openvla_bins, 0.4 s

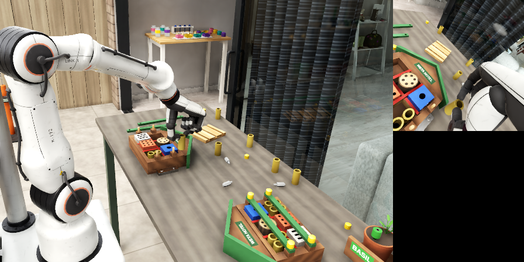R -50 28 1256, -5 90 43, 72 -27 64, 9, tips 24 45 154, 25 85 157, 9 64 89, -15 61 80, -31 59 73. Base. Camera 720, 4 -90 -44

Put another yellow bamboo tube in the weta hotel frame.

67 103 137 125 167 146 0 128 128 128 128 128 128 128 128 128 128 128 128 128 128 128 128 128 128
